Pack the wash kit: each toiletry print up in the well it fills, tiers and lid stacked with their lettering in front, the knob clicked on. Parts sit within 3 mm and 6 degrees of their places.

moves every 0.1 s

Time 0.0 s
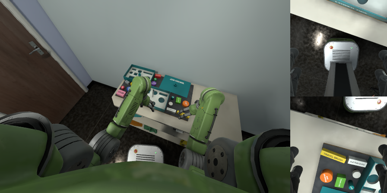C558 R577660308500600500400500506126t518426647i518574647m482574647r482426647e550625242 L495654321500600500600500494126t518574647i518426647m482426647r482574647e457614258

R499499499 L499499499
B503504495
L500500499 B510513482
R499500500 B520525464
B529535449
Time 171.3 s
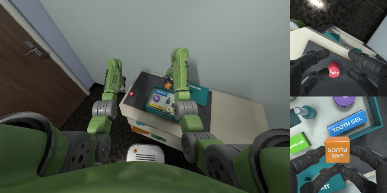C558 R550649370500600501434499575034t519474646i518524646m482506645r482495645e550612297 L449670374500600500490500599030t518523646i518477646m482476647r482523646e451611296

R530498474499536499500
R520502464499536500500
R513504457500535500500
R507507452500535500500
R506508451499535500500
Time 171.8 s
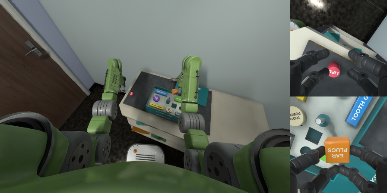C558 R560650352500600501493499600034t519474646i518524646m482506645r482495645e553616279 L449670374500600500490500599030t518523646i518477646m482476647r482523646e450611296

R504510455499531500500
R503512462499526500500
R503516473499519500500
R502519484499511500500
R500520493499505500500
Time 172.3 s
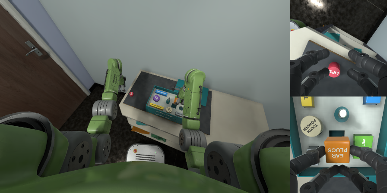C558 R562657335500600501535499594034t519474646i518524646m482506645r482495645e553623264 L449670374500600500490500599030t518523646i518477646m482476647r482523646e451611297

R500520497
R499518499
R500516499
R500511499
R500507498
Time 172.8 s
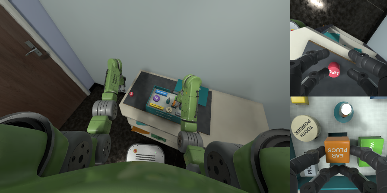C558 R562666335500600500536500593034t519474646i518524646m482506645r482495645e553629262 L449670374500600500490500599030t518523646i518477646m482476647r482523646e450611297

hold
hold
hold
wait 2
R499499499
hold
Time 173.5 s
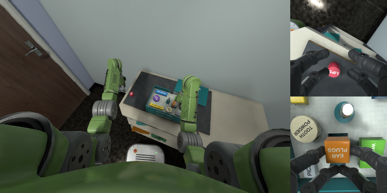C558 R562667335500600500536500593034t519474646i518524646m482506645r482495645e552630262 L449670374500600500490500599030t518523646i518477646m482476647r482523646e450611297

hold
R500500499
hold
hold
R500501499
R500503500500500501500
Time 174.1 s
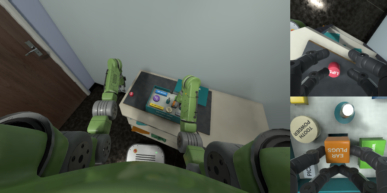C558 R562667335500600500536500593034t519474646i518524646m482506645r482495645e552630262 L449670374500600500490500599030t518523646i518477646m482476647r482523646e451611297

R500505500500500502500
R499507500500500502500e501501501
R500507500e500501500
R500507499e500502499
R500507498
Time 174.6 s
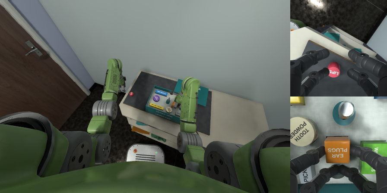C558 R562671335498600500536501593034t519474646i518524646m482506645r482495645e553631262 L449670374500600500490500599030t518523646i518477646m482476647r482523646e450611297

R500506499
R500504499
R500503499
hold
hold
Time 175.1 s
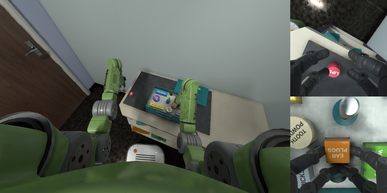C558 R562673335498600500536501593034t519474646i518524646m482506645r482495645e553633262 L449670374500600500490500599030t518523646i518477646m482476647r482523646e450611297

hold
Rt500505499i500494499m500494498r500506498 L505501498500498500500
R500498499t500501500i500499500m500499500r500501500 L512503498500496500500
Rt500499500i500501500m500501500r500499500 L523507497500494499500
Rt500498500i500501500m500502500r500498500 L530510497501492499500
Rt500498499i500502499m500502499r500498499 L532513496501491500500
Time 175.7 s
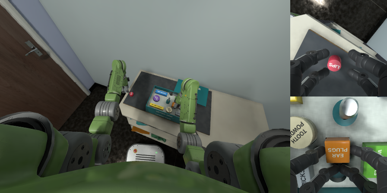C558 R562673335498600500536501593038t519472647i518526647m482508646r482493646e553632262 L458673373500600500481500598030t518523646i518477646m482476647r482523646e454613296

R500498499t500497500i500502500m500503500r500497500 L528512496500492500500
R500496499t500492500i500508500m500513500r500487500 L519509497500494500500
R500494499t500494500i500506500m500519501r500482501 L510506498
R500490499t500497500i500503500m500518501r500481501 L503503499501499499500
R499487499t500502500i500499500
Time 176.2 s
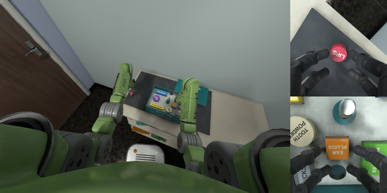C558 R562671335498600500536501593051t519465646i518532647m482524646r482477647e552631262 L467677373500600500473500596030t518523646i518477646m482476647r482523646e457616295

R499488499t500504500m500506500e500490502 Le499501501
R500491499t500504500
R500494499
Rr500499500
hold
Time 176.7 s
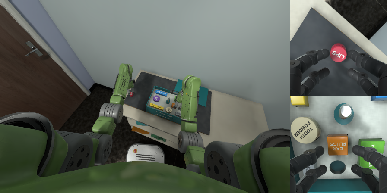C558 R562668335498600500536501593045t519470646i518530647m482530647r482470647e553629262 L467678373500600501472500596030t518523646i518477646m482476647r482523646e457617295

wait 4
L499499499
hold
hold
hold
R506497499500499500500 L500503499
R515494498500497500500 L501508499
R527489497500495500500 L501514498499500501500
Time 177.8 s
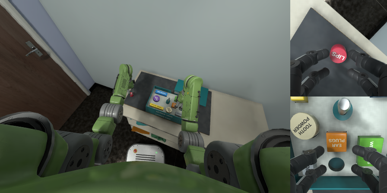C558 R565667335498600500534501594045t519470646i518530647m482530647r482470647e553628263 L467680373501600500472500596030t518523646i518477646m482476647r482523646e457617295

R538485497500493500500 L501517499
R549481497500492500500 L501517499
R556480496500491499500 L500516499t500498500i500502500m500504499r500498500
R559481496501490499500 L499511499t500496500i500505500m500506499r500496500
R559484495501489499500 L499505499t500496500
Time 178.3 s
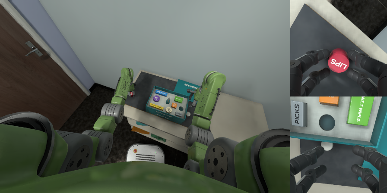C558 R590658334498600500520501598045t519470646i518530647m482530647r482470647e561620267 L467688372500600499472500596026t518521646i518479646m482479647r482522646e457620296

R560487495500489498500 L500501499t500496500i500505500m500505500r500496500
R558490496500490498500 Lt500496500i500505500m500504500r500496500
R550495496500492499500 Lt500496500i500505500m500504500r500496500
R539498497500493499500 Lt500501500i500501500m500499500r500496500
R524500498 Lt500498499i500504499m500503499r500497499
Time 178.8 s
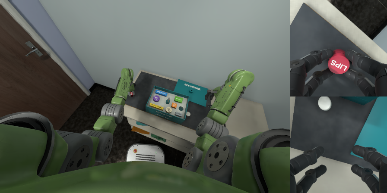C558 R618654332498600499503501600045t519470646i518530647m482530647r482470647e574614273 L467689373500600500472500596018t518517647i518483647m482483647r482518647e457620296

R511501499501498498500 Lt500493497i500510496m500510496r500491497
R503501499 L500496498t500489496i500515494m500515494r500487495
L503491497t500492497i500511495m500511496r500490496
R499498499500500500500 L510484494500502500500i500510496
L518478491500504500500m500509497r500490496
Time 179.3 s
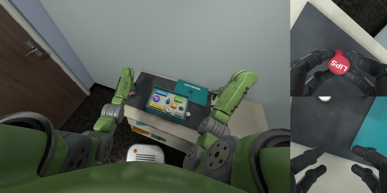C558 R621655332500600500501500600045t519470646i518530647m482530647r482470647e576614274 L469685371500600500473500596014t519515646i518485646m482486646r482516646e458619295

L529473487500505500500
L537470484500507500500t500492497i500512495m500511496r500488495
L542469482500508500500t500491497i500513495m500513495r500487495
L543468481499508500500t500490496i500515494m500514494r500485494
L544468481499508499500
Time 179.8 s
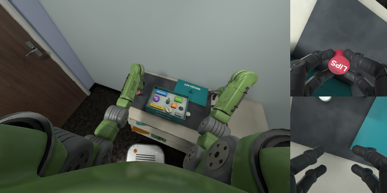C558 R621655332499600500501500600045t519470646i518530647m482530647r482470647e575614274 L488670364499600500485500599013t519515646i518485646m482486646r482516646e465616290

L544469482499508499500
L544469481499508500500t499491497m500513495
L543469481500508500500t499493497i500512495m500511496r500488495
L545469481500508499500t499495498i500510496m500508497r500490496
L546470480499508499500
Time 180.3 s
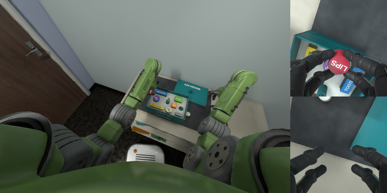C558 R621655332500600500501500600045t519470646i518530647m482530647r482470647e575614274 L512654354500600500500500600013t519515646i518486646m482486645r482516646e474608289

L547473479499509500500
L547477479500509500500
L548479479500509499500
L548481479500509499500
L548482479500509499500
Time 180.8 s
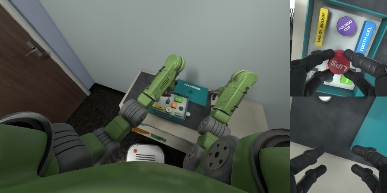C558 R621655332500600500501500600045t519470646i518530647m482530647r482470647e575614274 L538642344499600500516500599014t519515646i518486646m482486645r482516646e488599288

L548481479500509499500
L548481479500509499500t499492497i501512495m501511496r501487495
L547482479500508499500t499491496i501514494m501513495r501486494
L543484481500507499500m501514495r501485494
L536486484500507499500i501514494m501514495r501485494
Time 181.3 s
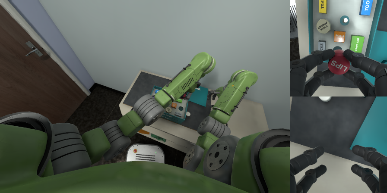C558 R621655332500600500501500600045t519470646i518530647m482530647r482470647e575614274 L563633334499600500531501595013t519515645i518486646m482486645r482516645e504589288

L524489488500505499500i501514494m501514495r501485494
L514492492500503499500i501514494m501513495r501485494
L505496496t499493498i501512496m501511496r501488496
Lt499495499i501509497m501508497r501490497
Li501509497m501509497r501490497
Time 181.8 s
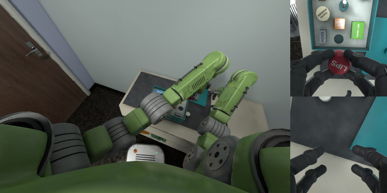C558 R621655332500600500501500600045t519470646i518530647m482530647r482470647e575614274 L571630331500600499536501593014t519515646i518486646m482486646r482516646e509585288

Lt499494498i501509497m501508497r501490496
Li501509496m501508497r501489496
hold
L498500499
R498499498 L497500499
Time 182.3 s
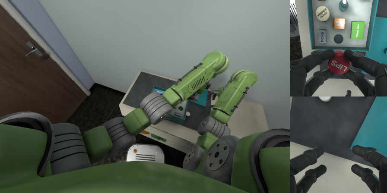C558 R621655332499600500501500600045t519470646i518530647m482530647r482470647e575614274 L571631331500600499536501593014t518515646i518486646m482486646r482516646e509585288

hold
hold
hold
hold
R499503499e501504502 L499503499e502503501
R499510499e501511502 L499510499e502510501
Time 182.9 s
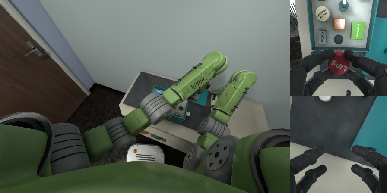C558 R621655332499600500501500600045t519470646i518530647m482530647r482470647e575613274 L571631331500600499536501593014t518515646i518486646m482486646r482516646e509585288

R499518499e501519501 L498519499e501518501
R499524500e501524501 L498524499e501523500
R499527499e501526501 L498527499e501526500
R499525499e501525501 L499525499e501525501
R499523499e501524501 L499523498e502523501
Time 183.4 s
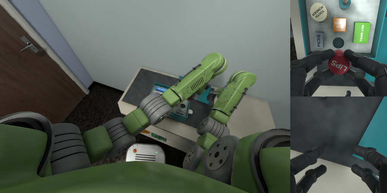C558 R621656332500600500501500600045t519470646i518530647m482530647r482470647e575614273 L570632331500600499536501593014t518515646i518486646m482486646r482516646e508585288

R498522499e501523501 L499522498e501522501
R498521499e501523501 L498522499e501522501
R499519499e501521501 L498519499e501521501
R499513499e502517502 L498513499e502516501
R499506499e501509502 L499506499e502508501
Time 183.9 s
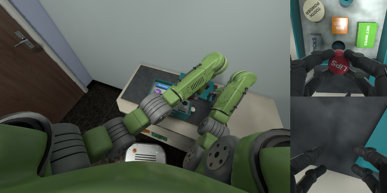C558 R620655332499600500501500600045t519470646i518530647m482530647r482470647e575614274 L570631331500600499536501593014t518515646i518486646m482486646r482516646e508586288

hold
hold
Li501509497m501509497r501489496
R499499499
hold
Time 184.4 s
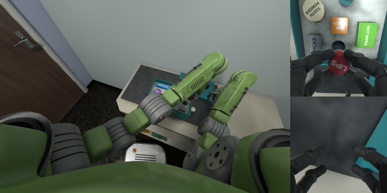C558 R620655332500600500501500600045t519470646i518530647m482530647r482470647e575615274 L571631331500600499536501593014t518515646i518485646m482486646r482516646e509586288

L498506499
L498513498
L498521498
L498525498501500500500
L498522498
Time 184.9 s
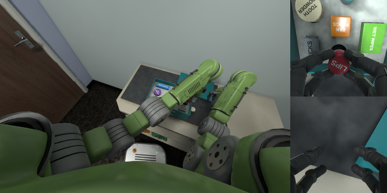C558 R621655332500600500501500600045t519470646i518530647m482530647r482470647e575615274 L570641330499600500536500593014t518515646i518485646m482486646r482516646e508592287

L498514499
L499506499
hold
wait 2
L498500499
L498502499
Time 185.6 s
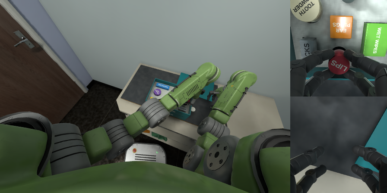C558 R620655332499600500501500600045t519470646i518530647m482530647r482470647e575615274 L570644330500600500536500593014t518515646i518485646m482486646r482516646e508594287

L498505499500500499500
L498507499
L498508499
L499507499
L499506499
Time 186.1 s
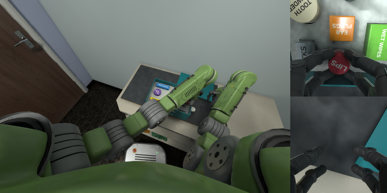C558 R621655332500600500501500600045t519470646i518530647m482530647r482470647e575615274 L570648330500600500536500593014t518515646i518485646m482486646r482516646e507597287

L499506499
L499505499
L499503499
hold
hold
